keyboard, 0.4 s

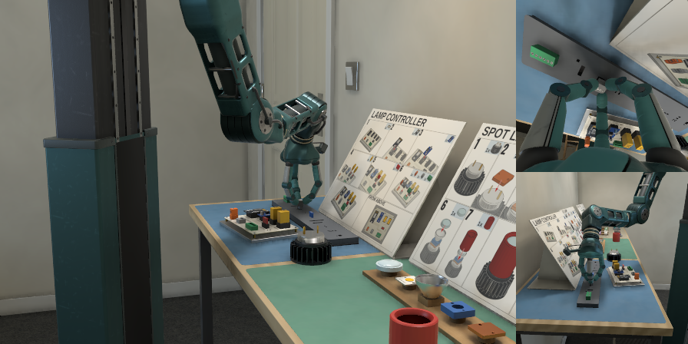R 103 334 1536, 0 100 0, 27 0 -96, 15, tips 0 -15 152, 13 7 152, -14 8 152. Base. Camera 378, 0 17 99, 100 1 0

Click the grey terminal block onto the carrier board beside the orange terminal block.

> a16 r33 s15 i2 q1 l1 x14 thumb 0 -3 2 index 5 2 3 middle -4 3 2
